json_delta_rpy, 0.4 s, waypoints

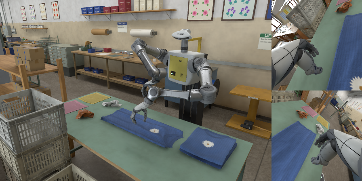R 487 26 1033, 0 0 -100, 26 -97 0, 49, tips 13 18 134, 25 83 135, 7 83 135, -11 84 131. L 704 217 956, -4 2 -100, -89 46 4, 50, tips 13 -18 134, 25 -84 135, 6 -84 135, -11 -84 131. Base. Camera 1401 1193 1600, -53 -78 -33, -82 57 -1

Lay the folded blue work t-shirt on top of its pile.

{"right": {"position": {"x": 0.2, "y": -0.1, "z": 0.0}, "thumb": {"thumb_x": -0.2, "thumb_y": -0.5, "thumb_z": 0.0}, "index": {"index_x": 0.0, "index_y": -0.1, "index_z": 0.0}, "middle": {"middle_x": 0.0, "middle_y": 0.5, "middle_z": -0.1}, "ring": {"ring_x": 0.0, "ring_y": 0.6, "ring_z": -0.6}}, "left": {"position": {"x": -3.5, "y": -75.3, "z": 32.2}, "rotation": {"roll": -1.3, "pitch": -1.7, "yaw": -26.4}, "thumb": {"thumb_x": 0.1, "thumb_y": 0.7, "thumb_z": 0.4}, "index": {"index_x": 0.0, "index_y": 0.1, "index_z": 0.0}, "middle": {"middle_x": 0.0, "middle_y": -0.1, "middle_z": 0.0}, "ring": {"ring_x": 0.0, "ring_y": 0.9, "ring_z": -0.2}}, "base": {"forward": 0.0, "left": -0.2, "turn_left": 0.0}}
